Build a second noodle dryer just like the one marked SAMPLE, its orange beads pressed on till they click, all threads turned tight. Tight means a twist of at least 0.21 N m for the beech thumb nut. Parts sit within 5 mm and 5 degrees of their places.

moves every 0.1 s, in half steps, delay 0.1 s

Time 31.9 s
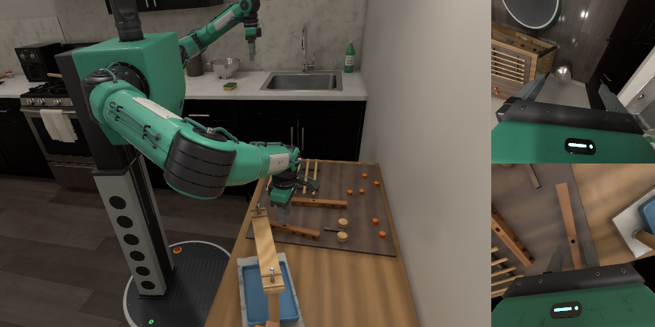C530 R518655426499600500458500409036e476558354 L504567611500600500508500600110e431554653

hold
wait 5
R497514500
R497530500
R497542500499498499500
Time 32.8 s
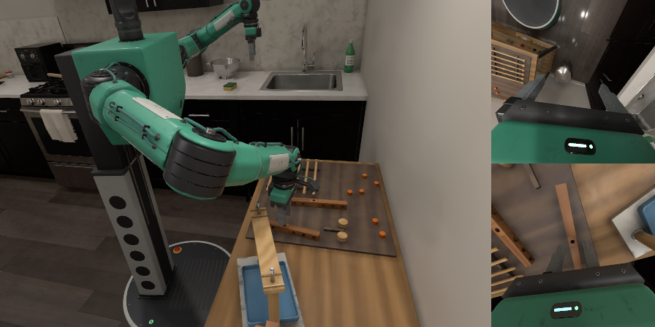C530 R517657426499600500458500409036e477560355 L504567611500600500508500600110e431554653

R497544500
R497536500
R497524500
R500510500
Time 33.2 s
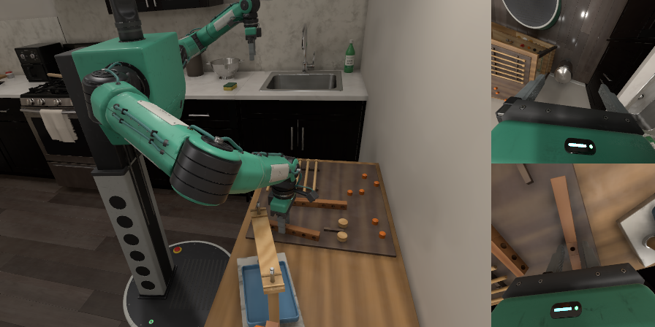C530 R517665426499600499459499409036e478564356 L504567611500600500508500600110e431554653

hold
R499498499
R497498497500500500464
hold
